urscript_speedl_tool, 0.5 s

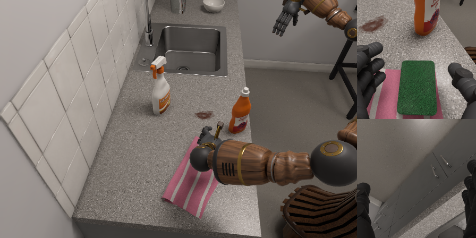R 573 712 1353, 0 100 0, -78 0 -63, 126, tips 0 -75 145, 23 74 147, 0 74 147, -23 74 147. L 155 791 646, 36 56 75, 87 10 -49, 88, tips 0 54 145, 23 -52 147, 0 -52 147, -23 -52 147. Camera 878, 0 72 69, 100 0 0

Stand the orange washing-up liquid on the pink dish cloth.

speedl(in_tool([0.000, 0.000, 0.000, 0.00, 0.00, 0.00]), a=5) # right
rq_move(0) # right
set_thumb([0.000, 0.000, 0.000]) # right
set_index([0.000, 0.000, 0.000]) # right
set_middle([0.000, 0.000, 0.000]) # right
set_ring([0.000, 0.000, 0.000]) # right
speedl(in_tool([0.155, -0.011, 0.074, -0.40, 0.25, 0.07]), a=5) # left
rq_move(74) # left
set_thumb([0.000, 0.000, 0.000]) # left
set_index([0.000, 0.000, 0.000]) # left
set_middle([0.000, 0.000, 0.000]) # left
set_ring([0.000, 0.000, 0.000]) # left
